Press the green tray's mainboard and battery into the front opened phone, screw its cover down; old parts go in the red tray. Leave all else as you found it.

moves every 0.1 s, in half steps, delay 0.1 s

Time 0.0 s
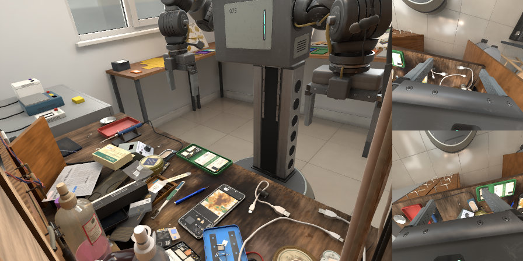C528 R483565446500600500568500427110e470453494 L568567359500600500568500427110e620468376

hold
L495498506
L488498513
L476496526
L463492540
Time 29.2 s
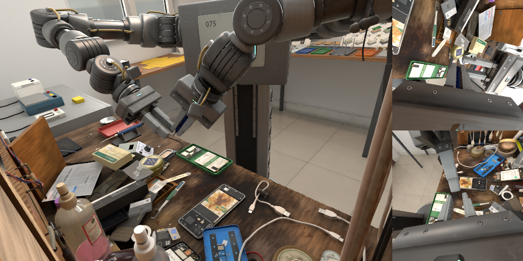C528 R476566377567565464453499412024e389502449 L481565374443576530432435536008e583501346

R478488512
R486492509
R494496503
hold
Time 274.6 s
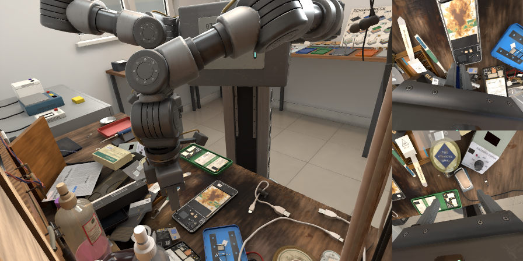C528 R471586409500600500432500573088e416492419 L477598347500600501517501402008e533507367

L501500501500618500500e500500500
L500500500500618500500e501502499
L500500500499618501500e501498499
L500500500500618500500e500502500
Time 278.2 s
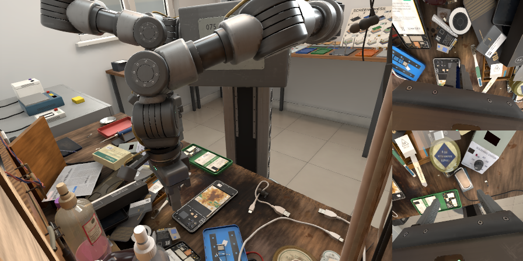C528 R471586409500600500432500573088e416493419 L477598347500600499442500582008e534511365

L501506499500388500500e500506500
L501506499501394499500e496506502
L501506499501430499500
L500506500500472500500
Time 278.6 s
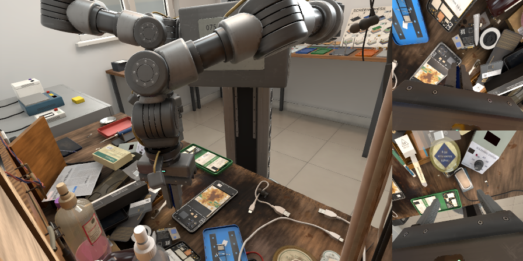C528 R471586409500600500432500573088e416493419 L477598347500600500402500518008e533511365

hold
L501506499500498500500
L501506499501492499500
L500506500500452500500e499500501
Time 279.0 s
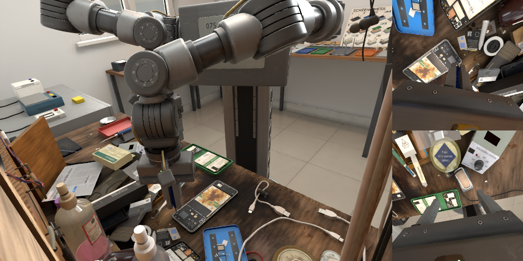C528 R471586409500600500432500573088e416492419 L477598347500600500400500505008e533511365

L500506500500410500500e500500500
L501506499500386500500e500502500
L501506499500382500500e500502500
L500506500500380500500e501502499
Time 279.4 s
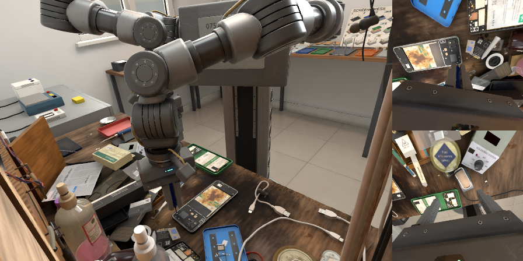C528 R471586409500600500432500573088e416492419 L477598347500600500411500455008e533511366

L500506500500380500500e501502499
L501506499501378499500e497506500
L501506499501380499500e499510499
L501506501500380500500e501504499
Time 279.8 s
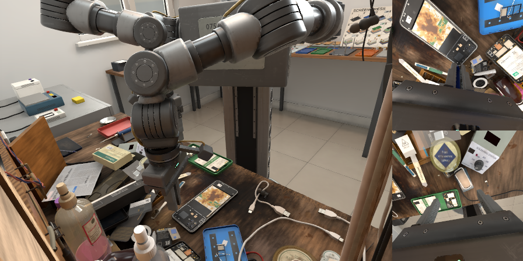C528 R471586409500600500432500573088e416492419 L477598347500600500474500403008e533511366

L501506501500380500500e504504496
L501506501501380501500e504504496
L500506500501388501500
L500506500501426499500e501506499
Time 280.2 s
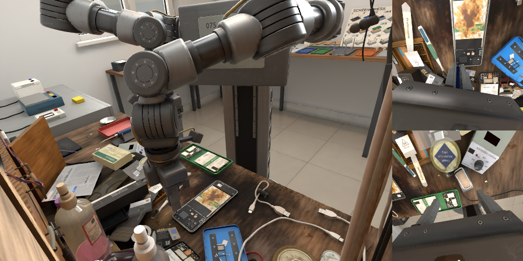C528 R471586409500600500432500573088e416492418 L477598347500600500563500422008e533512365

hold
L500506500500494500500
hold
hold
